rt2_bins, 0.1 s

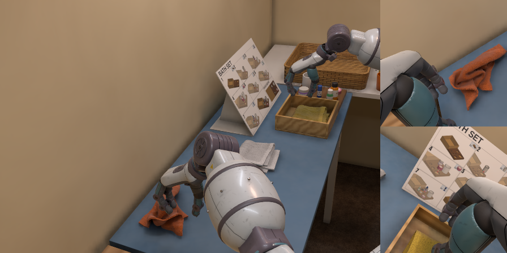R 582 -559 955, 0 0 -100, 100 -4 0, 44, tips 21 26 153, 30 90 155, 6 90 154. L 759 193 940, 0 0 -100, -100 0 0, 52, tips 21 -22 153, 30 -94 155, 6 -94 155. Camera 343 943 1693, 38 -77 -50, -91 -40 -8

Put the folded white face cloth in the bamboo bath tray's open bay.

0 131 134 128 128 128 128 156 128 126 128 128 130 128 128 130 128 128 128 128 128 128 128 144 128 128 128 128 128 128 128 128 128
